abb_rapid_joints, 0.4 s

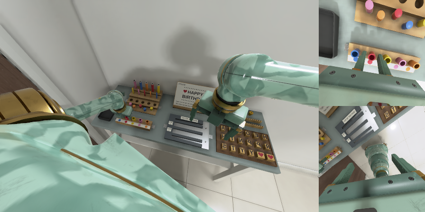R joints 100 9 -97 106 126 -99 126, 348 25 1130, 0 0 -100, 0 -100 0, 110. L joints -16 49 -3 103 64 -83 -122, 308 453 850, 16 6 -98, 35 -94 0, 33. Torso joints 458. Base. Camera 92 44 1488, 50 36 -79, 59 -81 0
T_ROB_R: MoveAbsJ [100.0,9.0,-97.3,105.6,125.7,-98.7,126.0], vmax, fine, tool0;
T_ROB_R: g_MoveTo 110.0;
T_ROB_L: MoveAbsJ [-16.2,49.0,-2.6,103.0,63.5,-82.6,-122.2], vmax, fine, tool0;
T_ROB_L: g_MoveTo 32.8;
Set_torso [457.7];
Set_base [0.0,0.0,0.0];

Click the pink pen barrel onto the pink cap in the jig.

T_ROB_R: MoveAbsJ [100.0,9.0,-97.3,105.7,125.6,-98.7,126.0], vmax, fine, tool0;
T_ROB_L: MoveAbsJ [-16.7,50.5,-1.9,104.9,65.4,-84.2,-120.6], vmax, fine, tool0;
